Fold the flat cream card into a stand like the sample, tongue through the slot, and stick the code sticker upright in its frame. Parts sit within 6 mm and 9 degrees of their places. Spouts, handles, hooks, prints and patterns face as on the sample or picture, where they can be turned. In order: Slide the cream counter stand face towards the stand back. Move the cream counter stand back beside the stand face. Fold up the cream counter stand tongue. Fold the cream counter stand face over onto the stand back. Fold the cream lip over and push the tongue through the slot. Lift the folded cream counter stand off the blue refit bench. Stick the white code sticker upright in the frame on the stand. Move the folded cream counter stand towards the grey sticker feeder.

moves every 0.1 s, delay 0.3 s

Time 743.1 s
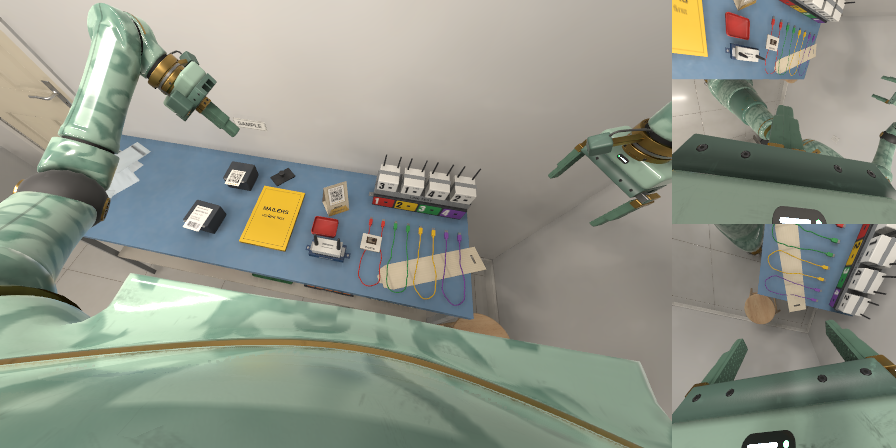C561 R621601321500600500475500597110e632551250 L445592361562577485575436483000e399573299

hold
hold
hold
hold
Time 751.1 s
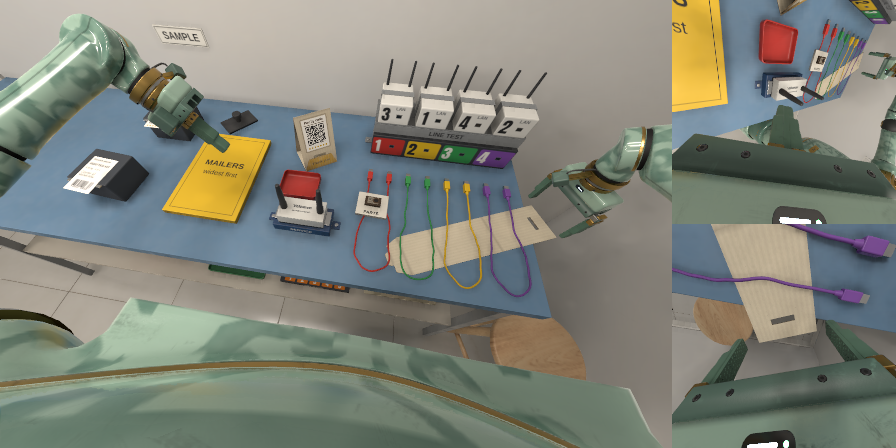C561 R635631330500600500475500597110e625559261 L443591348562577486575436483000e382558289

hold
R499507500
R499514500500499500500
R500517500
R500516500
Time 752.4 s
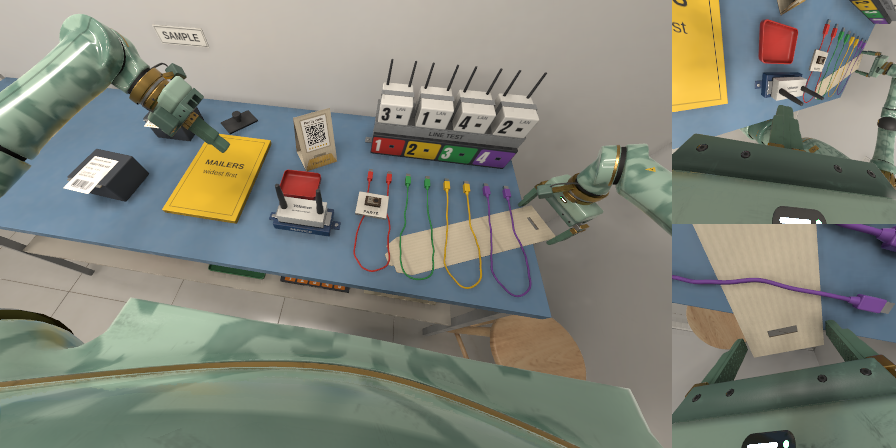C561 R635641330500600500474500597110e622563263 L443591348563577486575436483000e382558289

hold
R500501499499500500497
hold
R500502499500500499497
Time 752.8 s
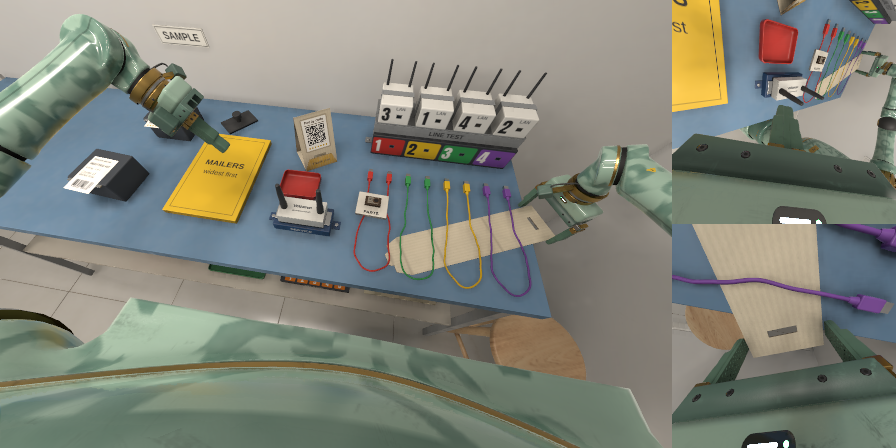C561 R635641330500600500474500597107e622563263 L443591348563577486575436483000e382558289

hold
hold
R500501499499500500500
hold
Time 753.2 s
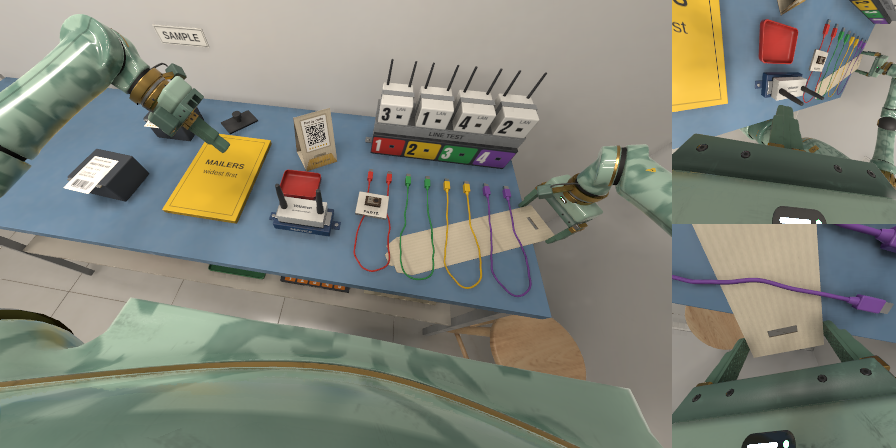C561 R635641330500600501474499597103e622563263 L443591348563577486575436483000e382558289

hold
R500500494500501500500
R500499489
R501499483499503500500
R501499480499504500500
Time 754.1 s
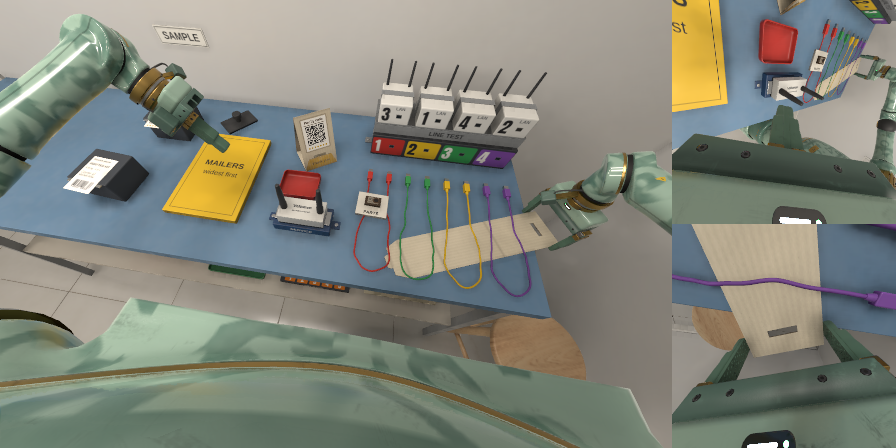C561 R635641323500600500479500598103e627562254 L443591348563577486575436483000e382558289

R501500479500504501500
R501500482500504500500
R501500489
hold
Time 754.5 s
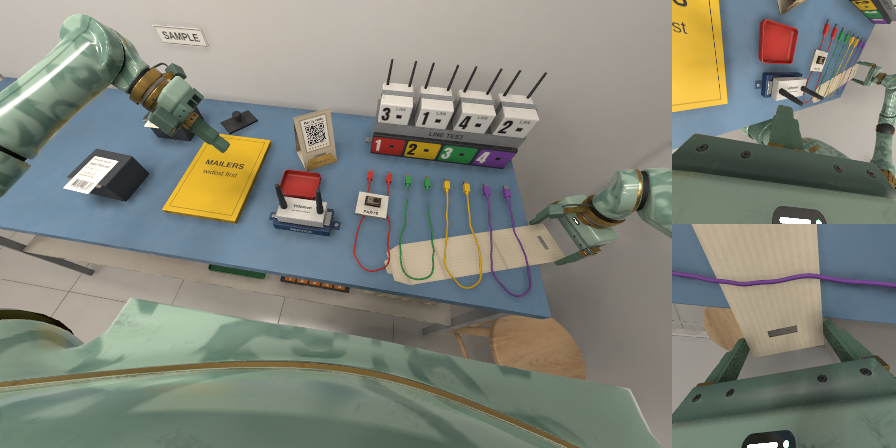C561 R636641314500600501485499599103e631560245 L443591348563577486575436483000e382558289

R500499499 L500500500
hold
hold
hold
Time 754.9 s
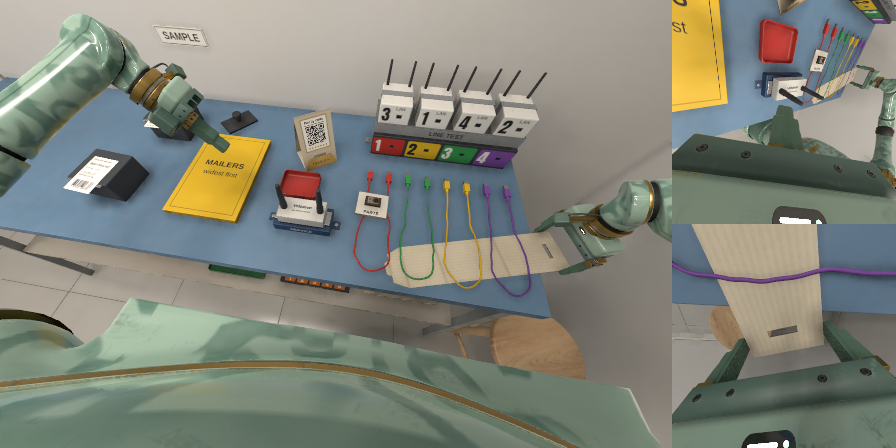C561 R636641310500600501488499599103e632559242 L443591348563577486575436483000e382558289

R500500492499502500500
R500500483500504500500
R501500474500505500500
R501500470500505501500
R500500469500506501500
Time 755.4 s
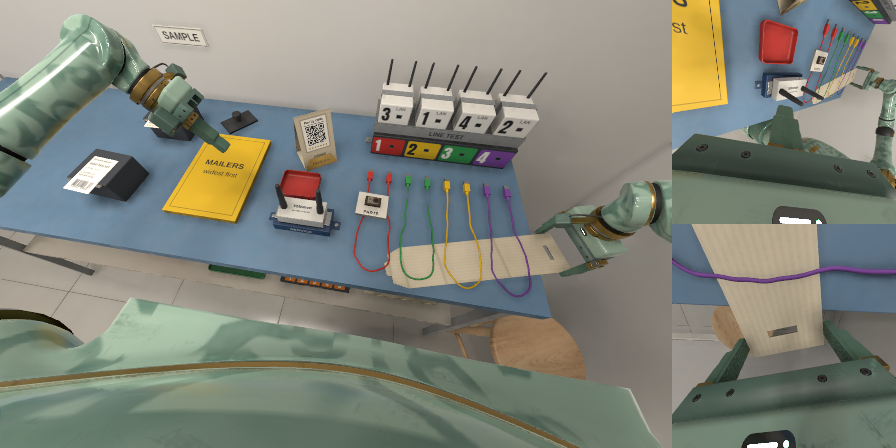C561 R636641308500600500490500599103e633559241 L443591348563577486575436483000e382558289

R500499469500507500500
R500499468500506500500
R500500468500506500500
R500500470500506501500
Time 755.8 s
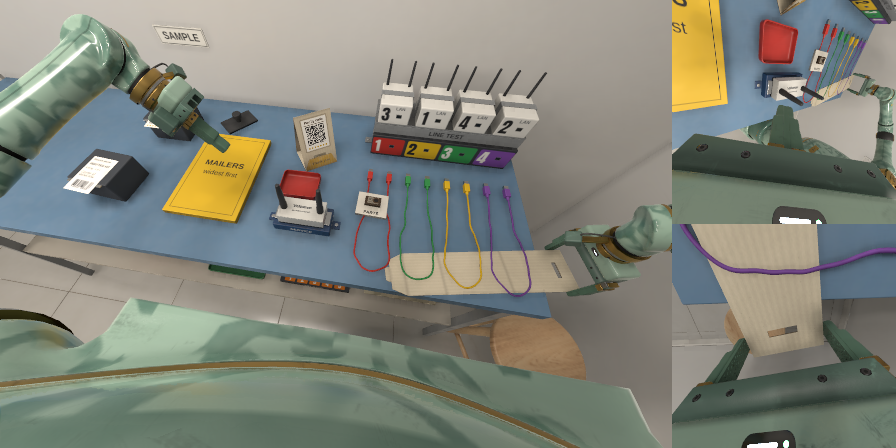C561 R636641296500600500498500600103e636555232 L443591348563577486575436483000e382558289

R499500472499506501500
R499500474499505500500
R499500475500505500500
R499499478500504500500
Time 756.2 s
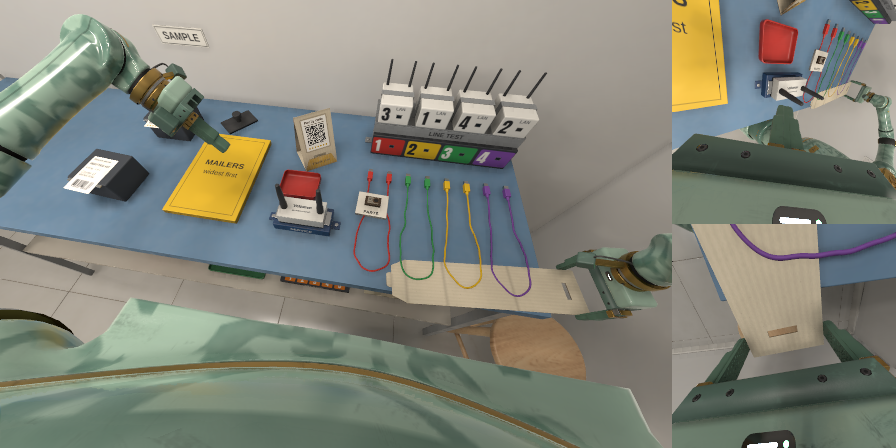C561 R636641283500600501507499600103e638548223 L443591348563577486575436483000e382558289

R499499481500503501500
R500500489500502501500
hold
hold
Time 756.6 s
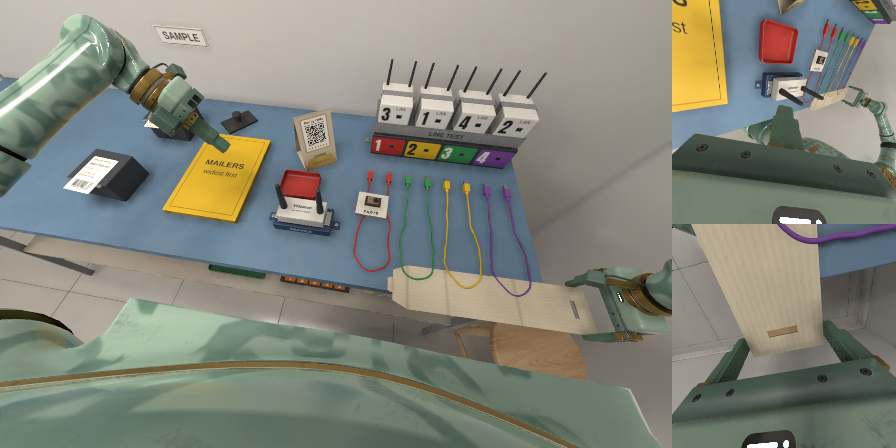C561 R636641272500600500514500599103e638540216 L443591348563577486575436483000e382558289

hold
R500499500500500500507
hold
hold
hold
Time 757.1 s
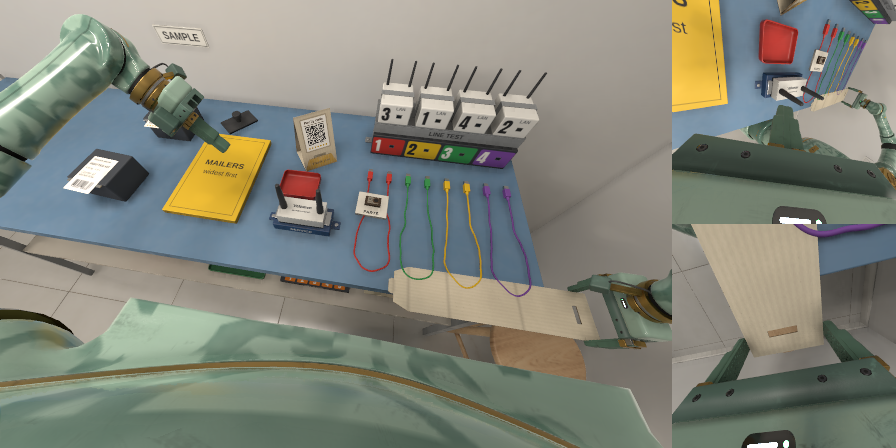C561 R636641271500600500515500599103e638539216 L443591348563577486575436483000e382558289

R499499500
R499493499
R500486499
R500479500
R500476500
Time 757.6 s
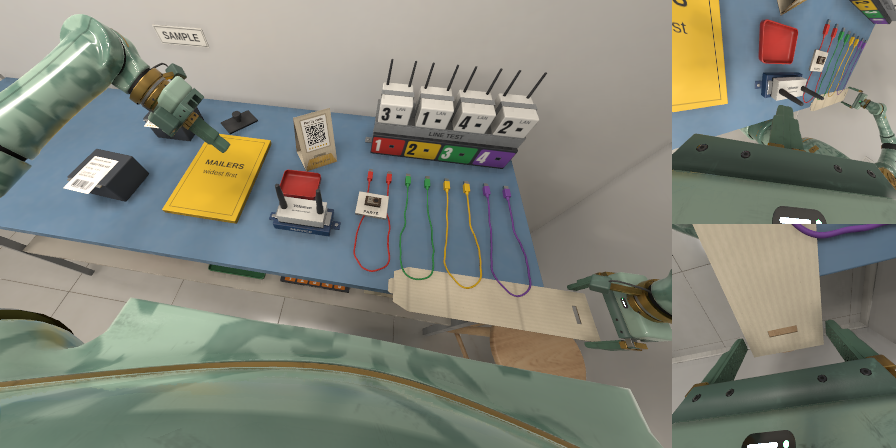C561 R636641271500600500515500599110e638539216 L443591348562577486575436483000e382558289

R500478499
R500483500
R500490500
hold
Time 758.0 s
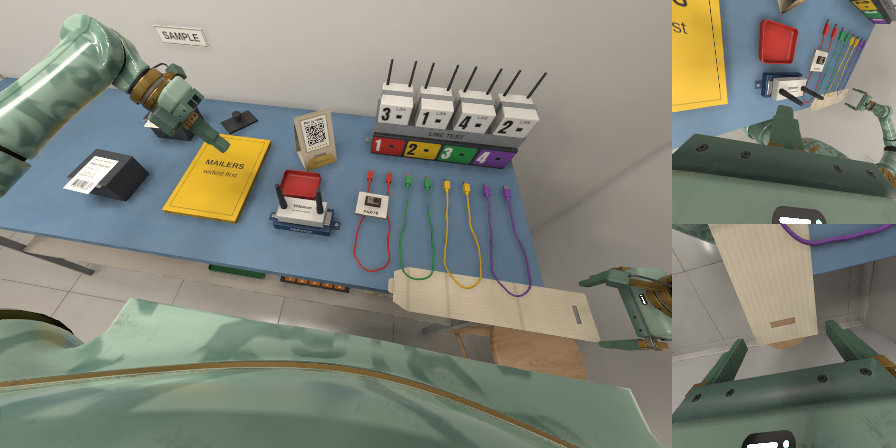C561 R636632271500600500515500599110e638534214 L443591348563577486575436483000e382558289

hold
hold
B499501500
B496506500
R500499499 B493513500
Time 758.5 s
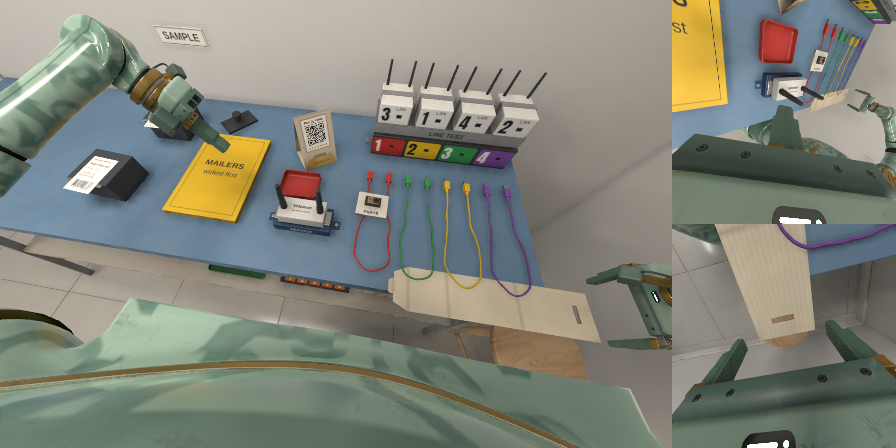C561 R636629271500600500515500599110e638531212 L443591348563577486575436483000e382558289

B489519500
B485525500
B481531500
B478536500
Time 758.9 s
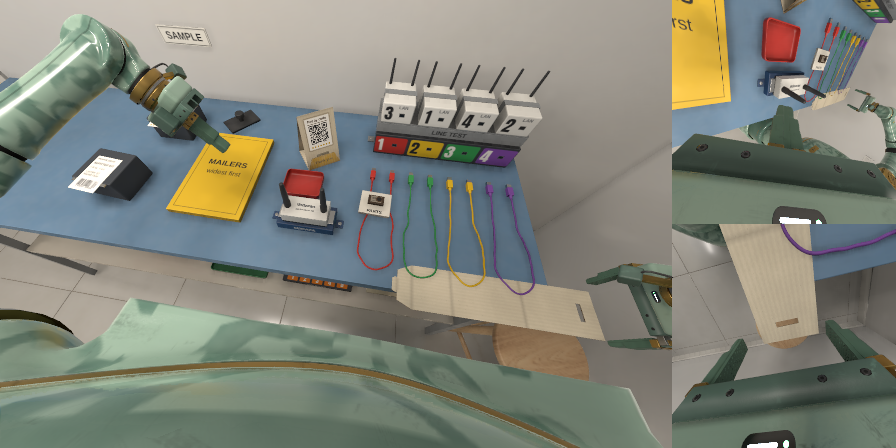C561 R636629271500600500515500599110e639531213 L442591348562577486575436483000e383558289

B476539500
B475542500
B474544500
B473544500
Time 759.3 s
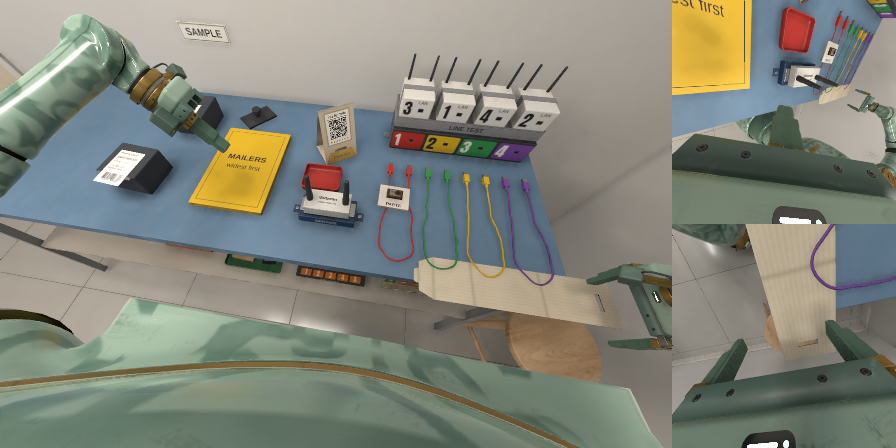C561 R636629271500600500515500599110e638531212 L443591348562577486575436483000e382558289

B473544500
B474543500
B476540500
B478536500
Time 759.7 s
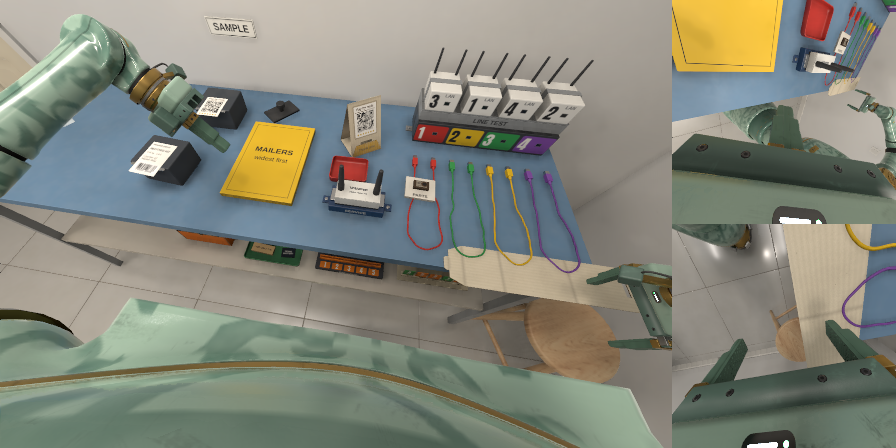C561 R636628271500600500515500599110e641531213 L443591348563577486575436483000e385558290

B481532500
B484528500
B487522500
B491515500
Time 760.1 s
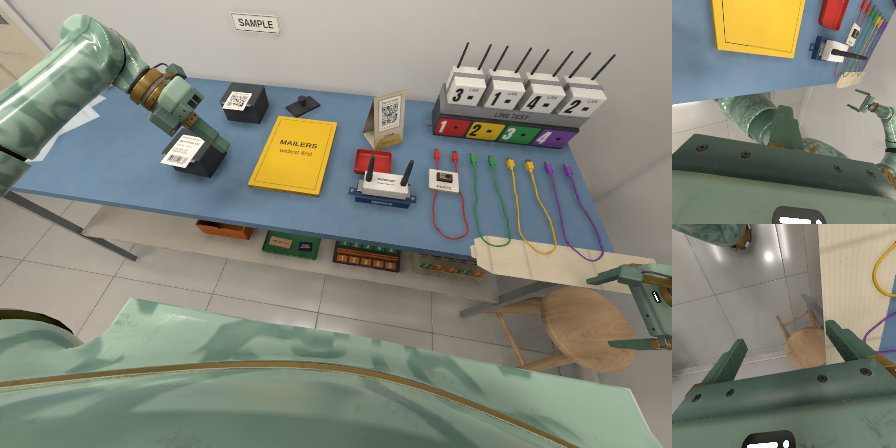C561 R636628271500600500515500599110e640531213 L443591348563577486575436483000e384558290

B495507500
hold
hold
hold
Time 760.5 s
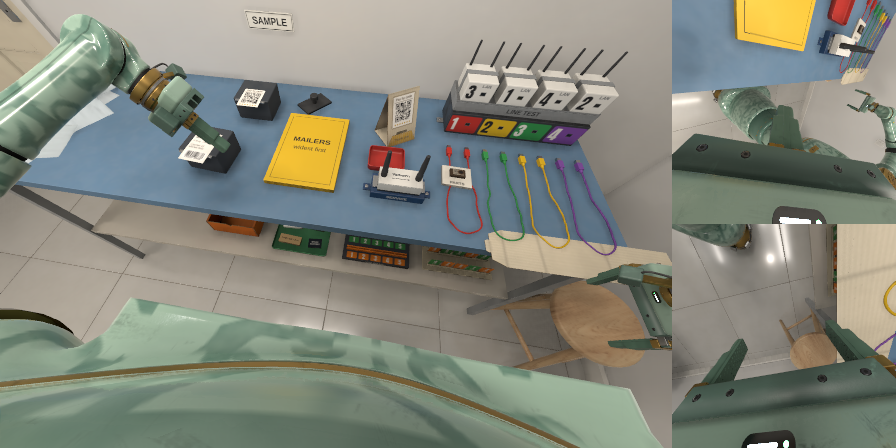C561 R636628271500600500515500599110e639531212 L443591348563577486575436483000e383558289

hold
hold
hold
hold
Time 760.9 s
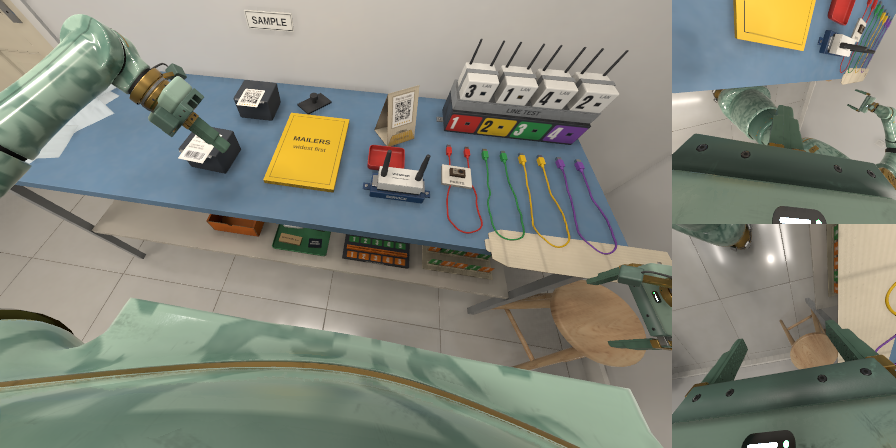C561 R636629271500600500515500599110e638531212 L443591348562577486575436483000e382558289

R504500508
R509501517
R515502528
R520503535
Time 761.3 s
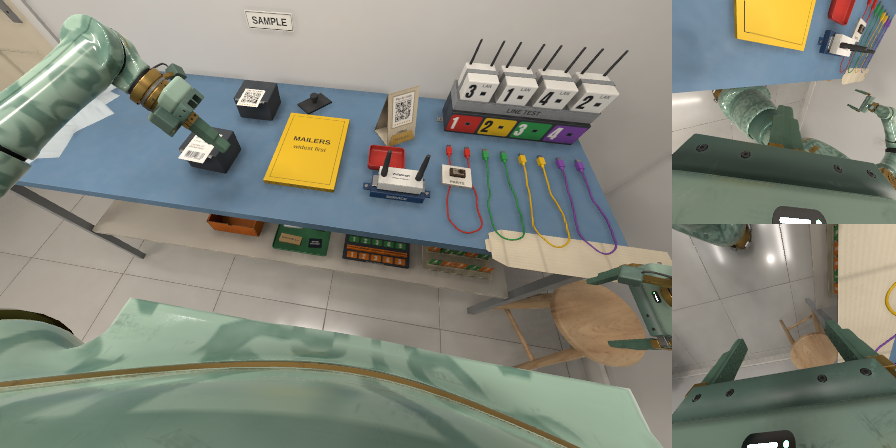C561 R636629272500600500515500599110e638531212 L443591348562577486575436483000e382558289

R522503540
R523503541
R523503541500500499500
R521503539
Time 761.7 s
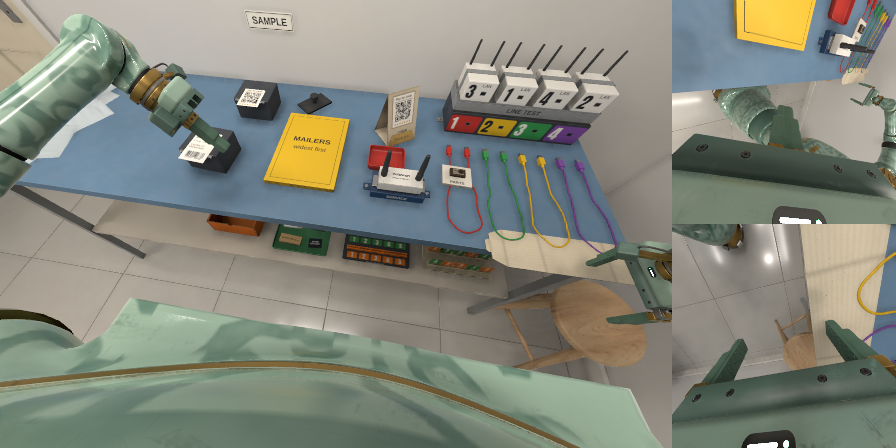C561 R643630284499600500515500599110e638540218 L443591348562577486575436483000e382558289

R517502532
R513502523
R507501511
R503500503
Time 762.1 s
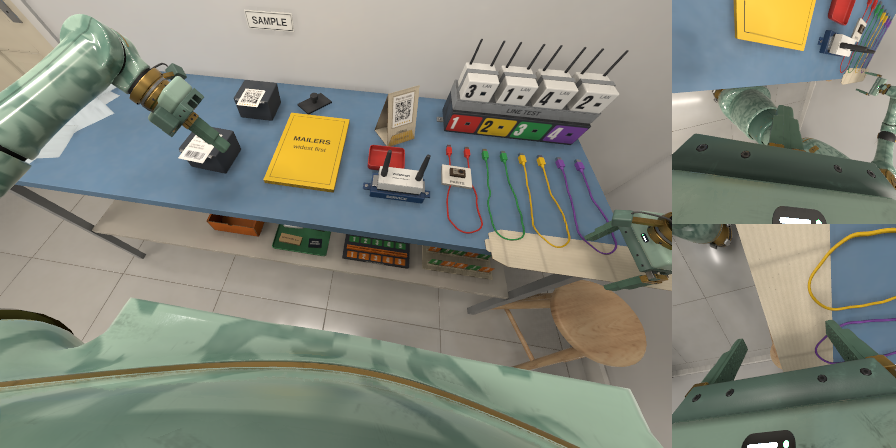C561 R652631300499600500515501599110e636553232 L443591348562577486575436483000e382558289

R501499500
hold
hold
hold
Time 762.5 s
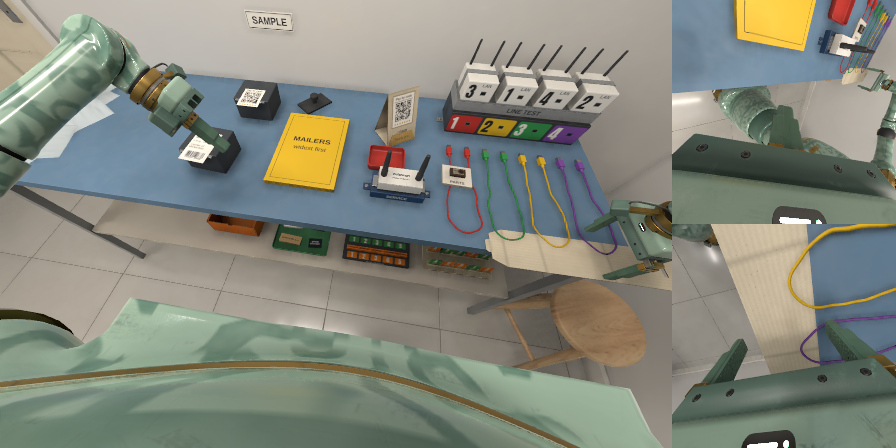C561 R655632305500600500515500599110e634556239 L443591348562577486575436483000e382558289

hold
R499507499
R499514499
R499518499501500500500
R499516499
R499513499
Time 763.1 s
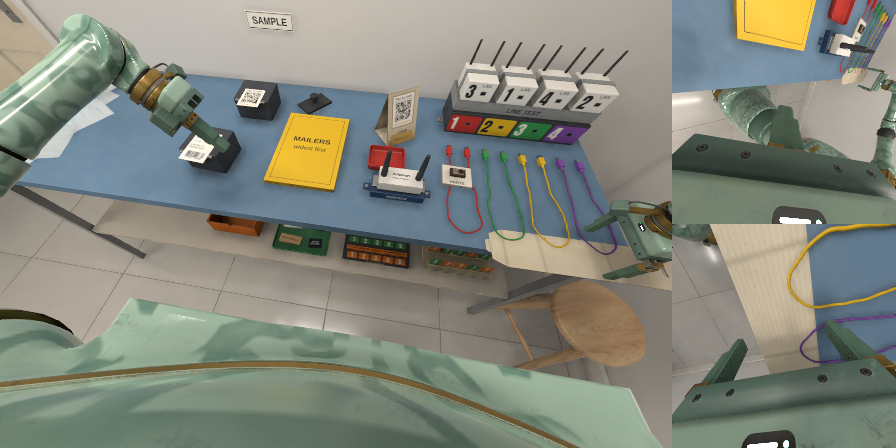C561 R654633305500600500515500599110e634557239 L443591348563577486575436483000e382558289

R499510500
R500507500
R500505500
R500503500
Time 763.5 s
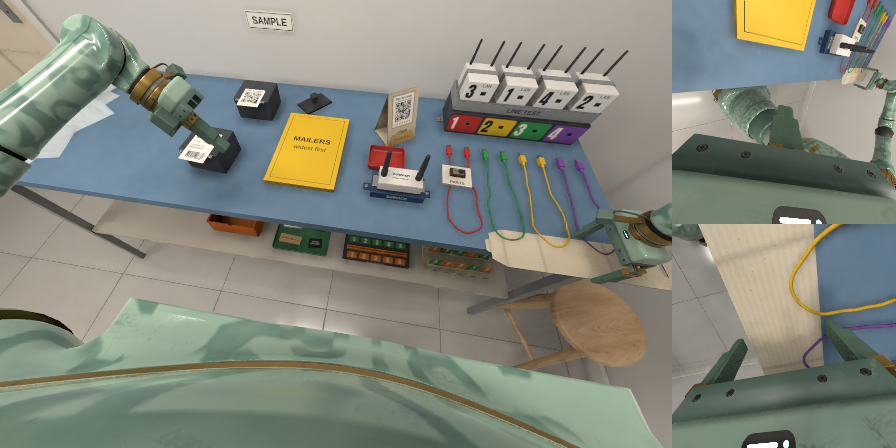C561 R654639305500600501515499599110e633560240 L443591348563577486575436483000e382558289

hold
hold
R500502500499500500497
hold
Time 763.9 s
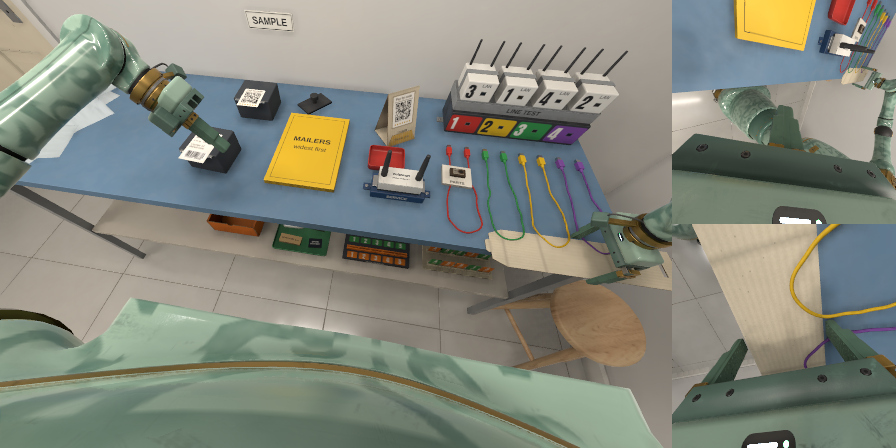C561 R654641305500600501515499599110e632561240 L443591348563577486575436483000e382558289

R499502499499500500497
hold
R499502499499500500497
hold
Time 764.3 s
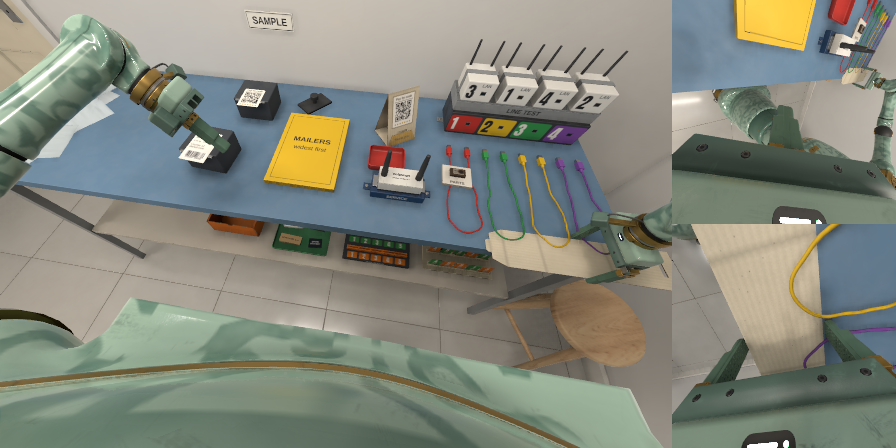C561 R654641305500600502515498599104e632561240 L443591348563577486575436483000e382558289

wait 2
R499501494499500500497
R498501489
R497501483
R496500479
R496500477
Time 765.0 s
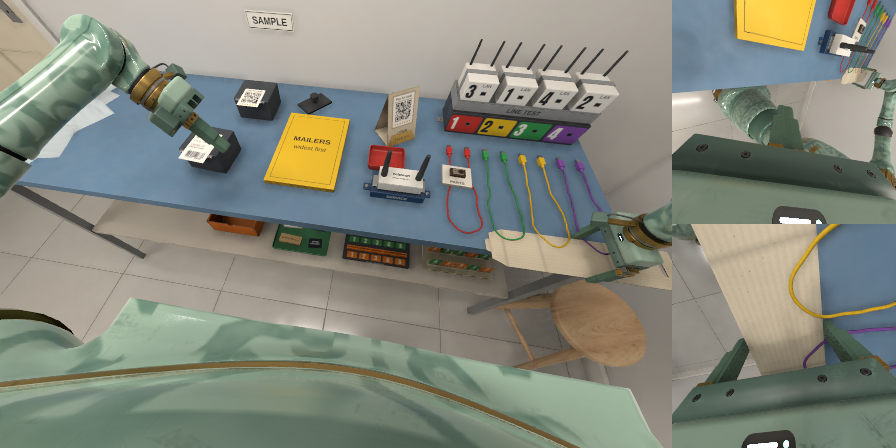C561 R654641305500600502515498599103e633560239 L443591348563577486575436483000e382558289

R494498479
R486494487
R479489495
R474488499
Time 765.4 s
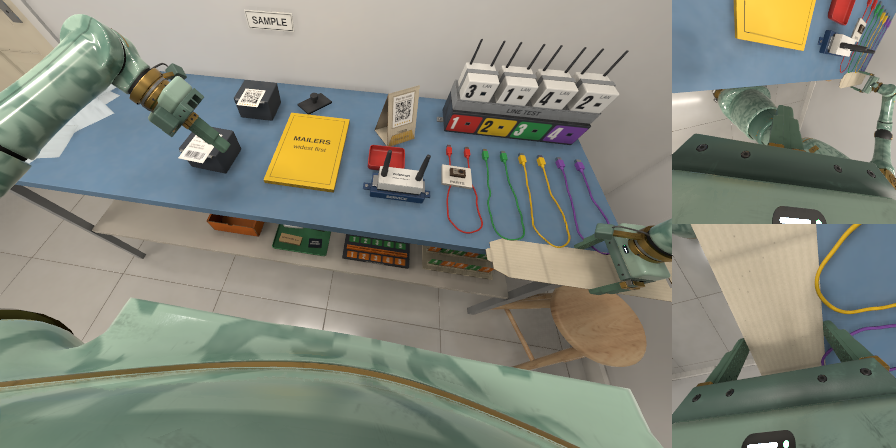C561 R653641297501600502515498599103e635557232 L443591348563577486575436483000e382558289

R473488501
R472491504
R471493506500500501500
R466496508500501501500
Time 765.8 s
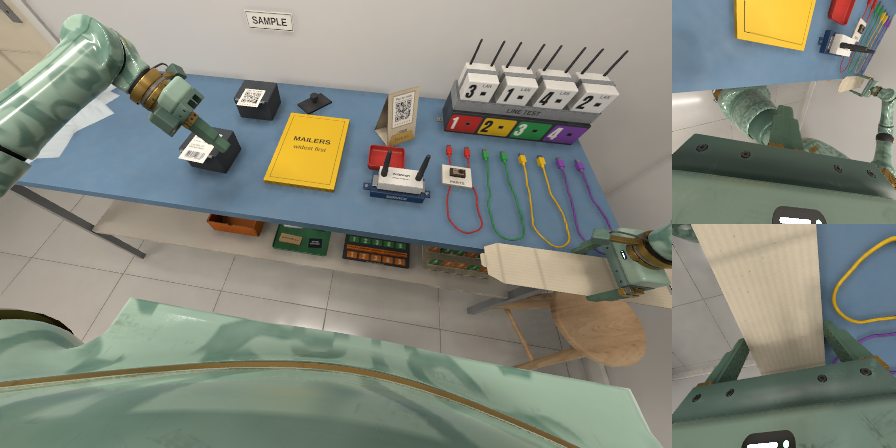C561 R645638294501600501515499599103e636553228 L443591348563577486575436483000e382558289

R462498510500501501500
R456499512
R453499513500501501500
R452499514
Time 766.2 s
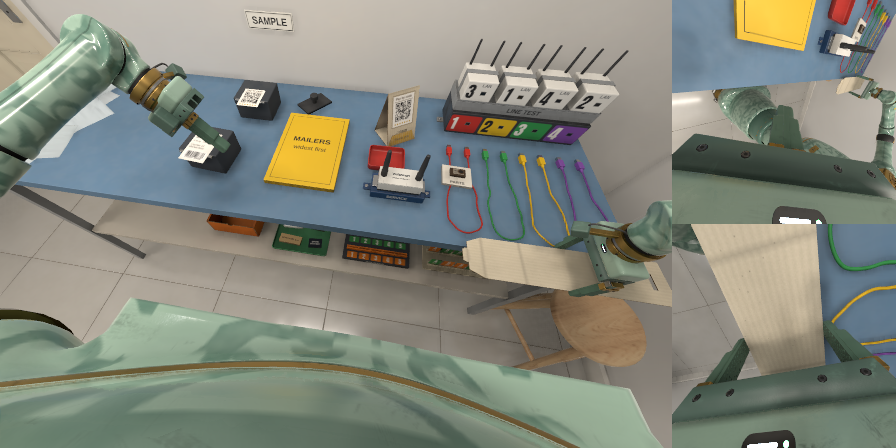C561 R632635296500600501516499599103e636553228 L443591348562577486575436483000e382558289

R452500514500501502500
R452500514
R452499513
R452499513501501501500
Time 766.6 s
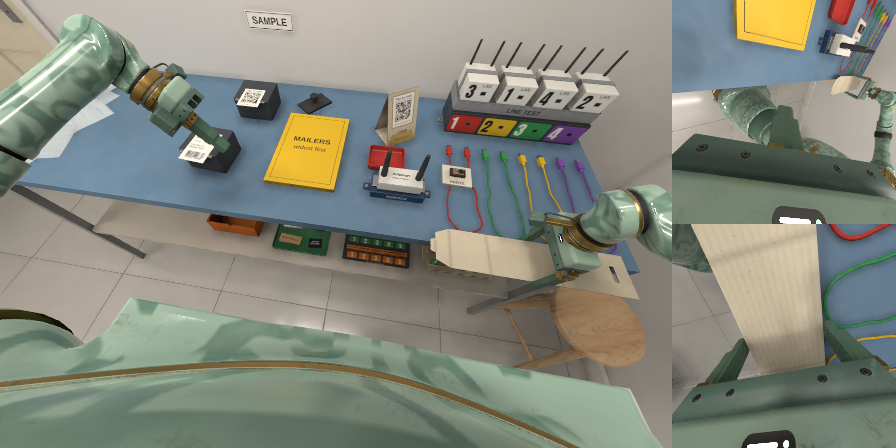C561 R613635301499600501517499598103e634559235 L443591348562577486575436483000e382558289

R452499514
R452500513500501501500
R452499514500501501500
R452499513500501501500
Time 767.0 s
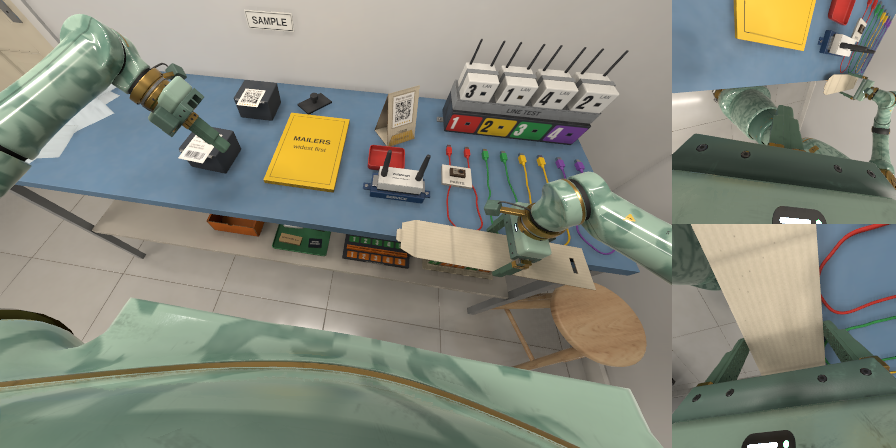C561 R593635307498600501518499598103e629566244 L443591348562577486575436483000e382558289

R452499514501501501500e478505532 L500501499
R452499514e478499535 L502508499
R453499514500501501500e476496535 L503518498
R452500513500501502500e473497534 L505530497
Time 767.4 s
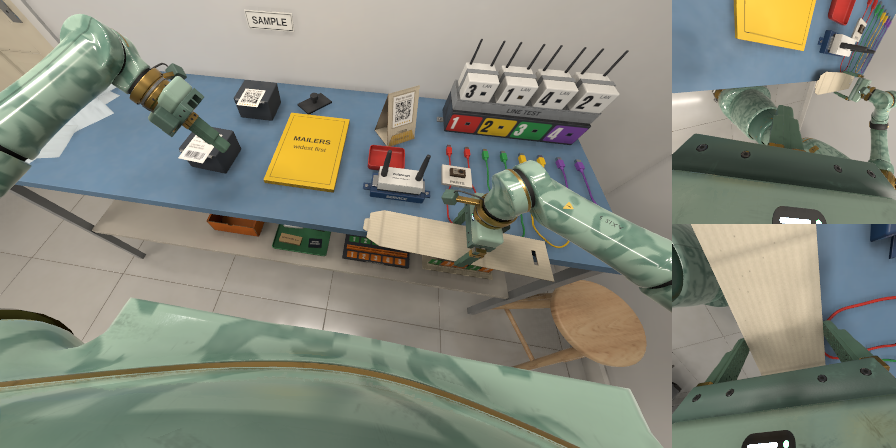C561 R573635313496600501520499598103e620572256 L443591348562577486575436483000e382558289

R452499513e471495533 L507538496
R453499513e468497530 L508543495
R455499513501501501500e467495528 L508543495
R458501512e467498524 L507540496
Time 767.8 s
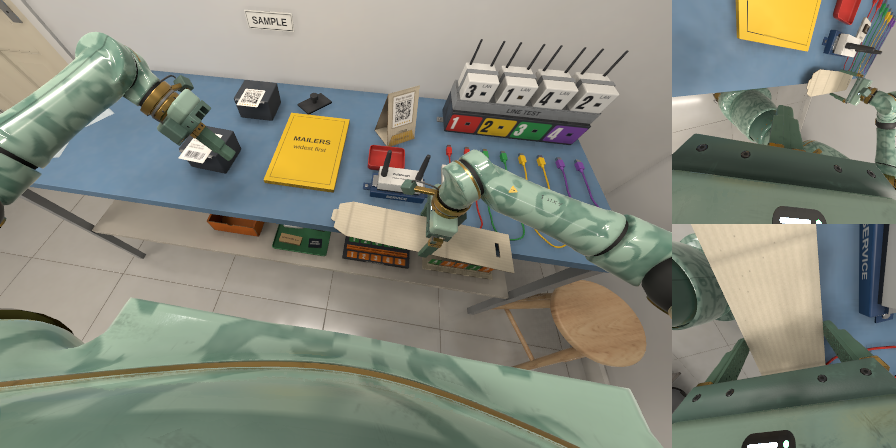C561 R553635319495600502522499598103e610572271 L444598347562577486575436483000e383561288

R461502510e467501519 L507537496500500500500
R462504510e467499518 L508533497
R464506510e467498516 L508529497
R470506508 L507525498
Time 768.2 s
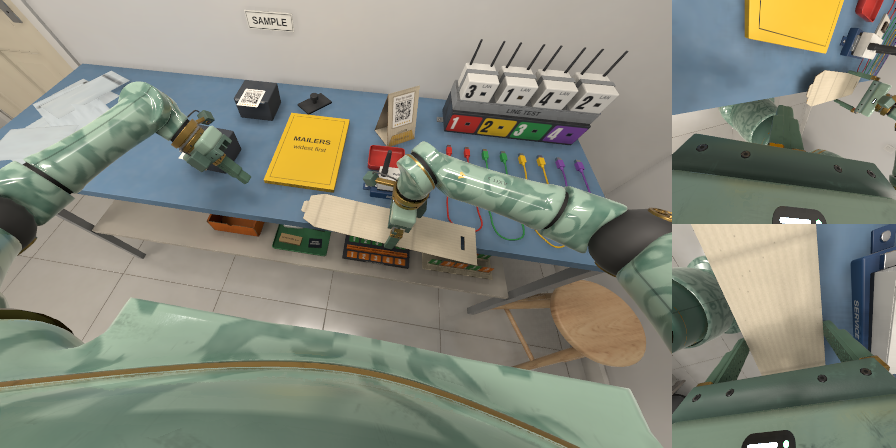C561 R534635324494600502523499597103e596570283 L447616346563577485575436483000e386569287

R478504505 L506520498
R488502502 L504511498
hold
hold
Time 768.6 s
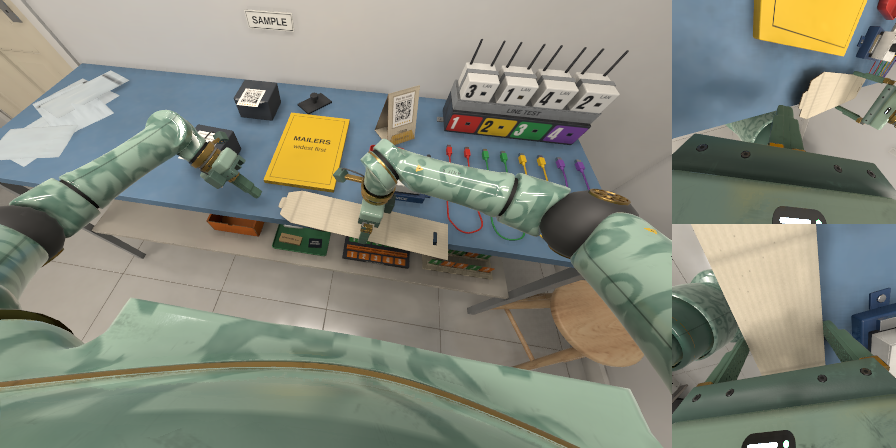C561 R518637329494600502522499597103e581570290 L451630345563576485575436483000e391576286

hold
hold
R501499501 L503506500
R501497501501501500500 L506512500
L511515499500499500500
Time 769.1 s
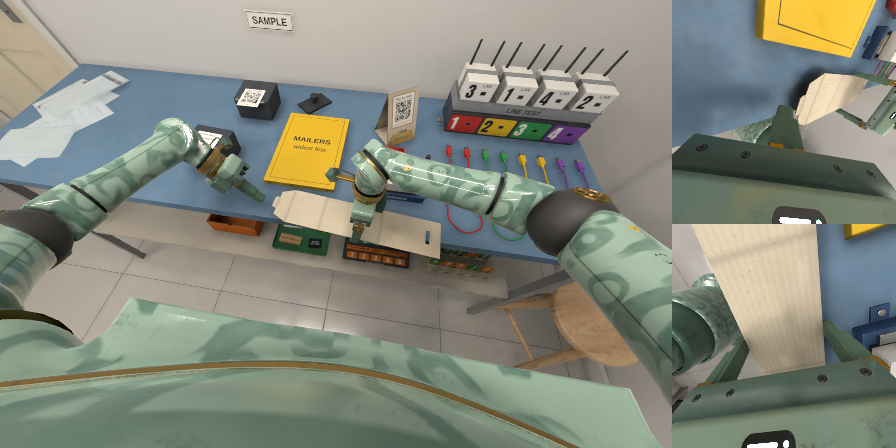C561 R516638329494600502522499597103e580570290 L451632344563577485575436483000e391577286

L514512497
L514507496
R500500500 L514502497
R500503500499500499500 L509500498
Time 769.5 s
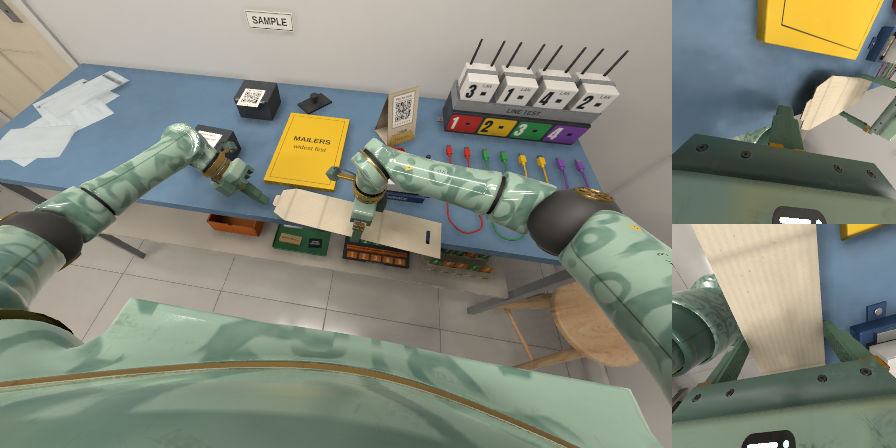C561 R516637329494600503523498597103e580570290 L454636344563577485575436483000e394579286

R500505500499500497500
R500506500499500496500
R499505500500500497500
R500504499500500498500e496497503
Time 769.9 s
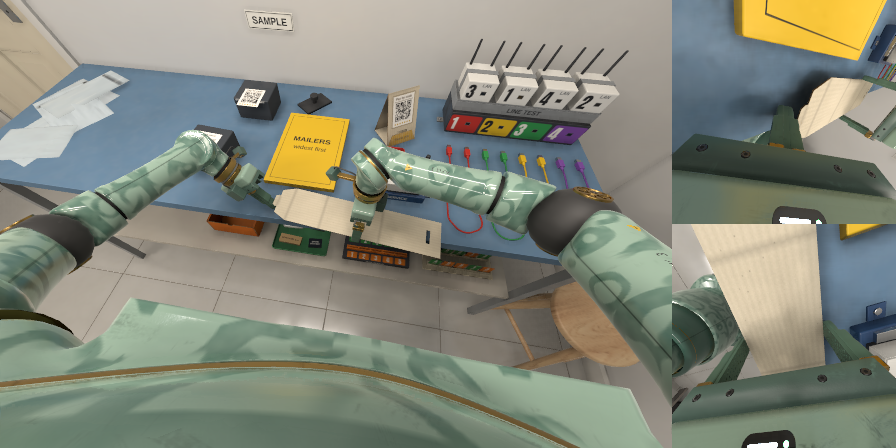C561 R516638330494600503523499597103e579570290 L459638343563577486575436483000e396581287

hold
hold
hold
hold
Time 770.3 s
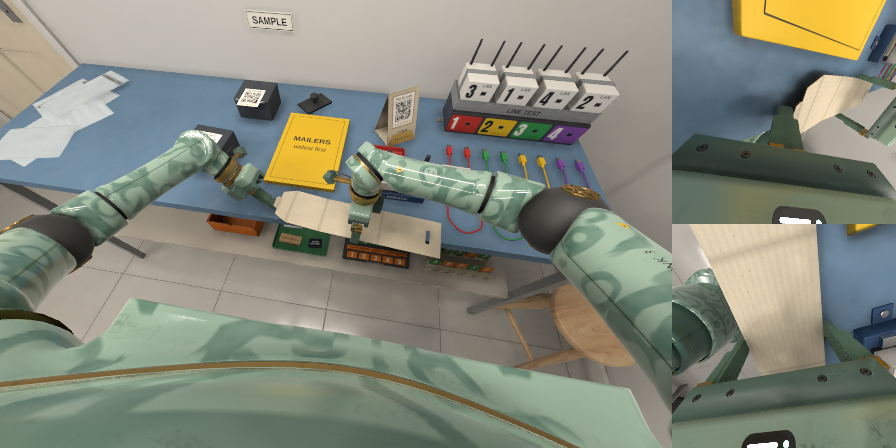C561 R516640329499600502523498597103e577570291 L459638343563577486575436483000e396581286

hold
R500501500
R500502500
R500503499
R500503499500500499500
R500503500
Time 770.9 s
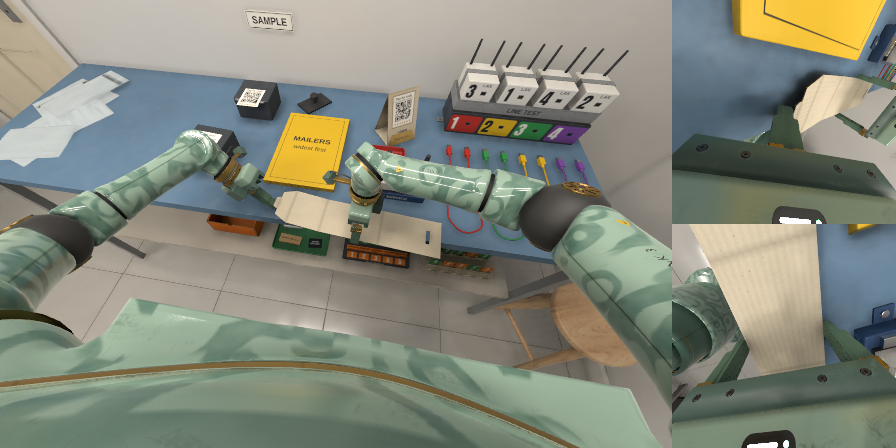C561 R516640329499600502523498597103e577569291 L459638343563577486575436483000e396581286

R500499500500500500500
hold
hold
hold
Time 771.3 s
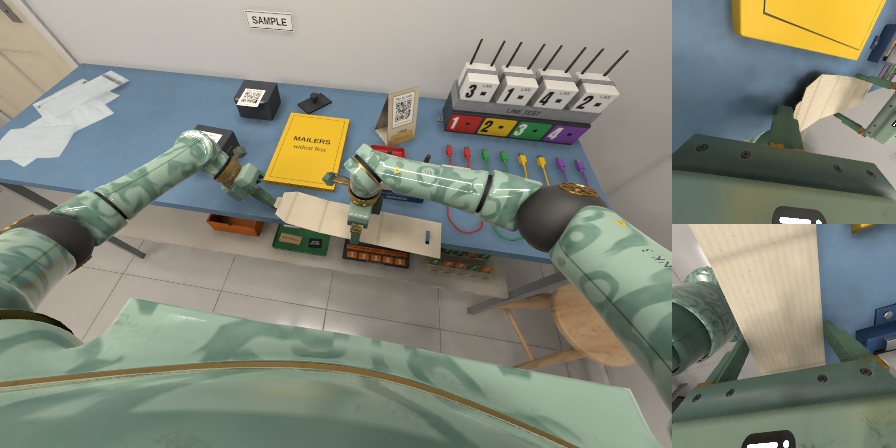C561 R516641329500600502523498597103e576569292 L459638343563577486575436483000e396581287

hold
hold
R500500500 L505493498
R500501499 L511486497
L517480496
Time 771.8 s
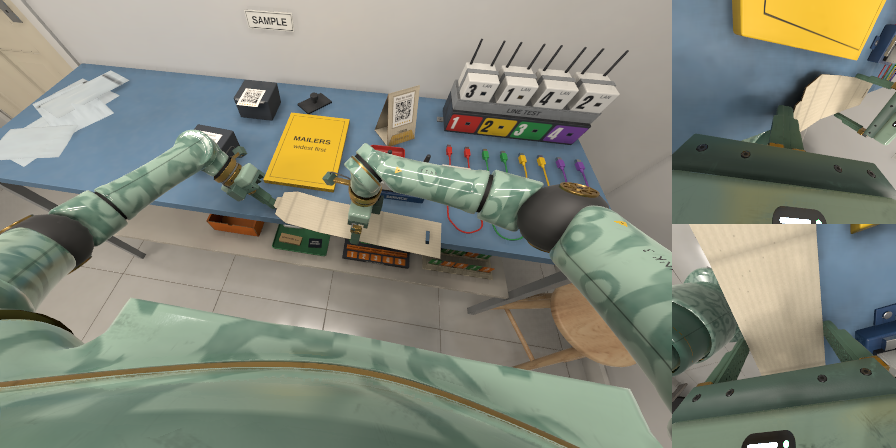C561 R516641329499600502523498597103e576569291 L459638343563577486575436483000e396581286

L519477495
L520475495
L521474495
L523475495
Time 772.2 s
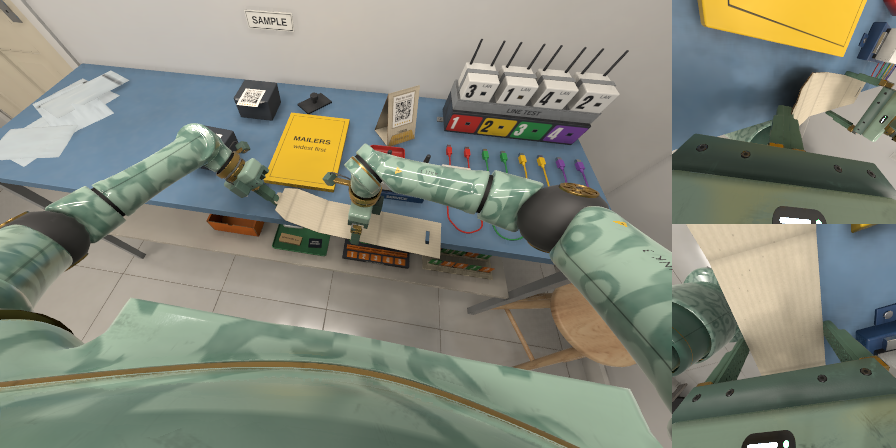C561 R516641329499600502523498597103e576569291 L464632342563577486575436483000e395579287

L525477494
L525482494
L524486494
L521490495
